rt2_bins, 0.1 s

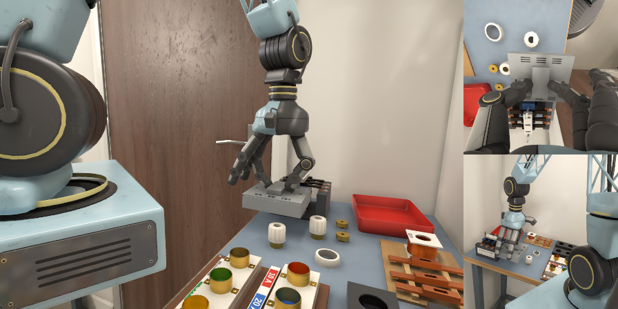R 474 15 111, -1 1 -100, -51 86 2, 27, tips 0 -27 175, 30 99 175, 0 23 178, -30 95 176. Camera 88 -397 264, 53 83 -17, 84 -54 0

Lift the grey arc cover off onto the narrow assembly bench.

0 128 128 119 128 128 128 234 128 128 128 128 128 128 128 128 128 128 128 128
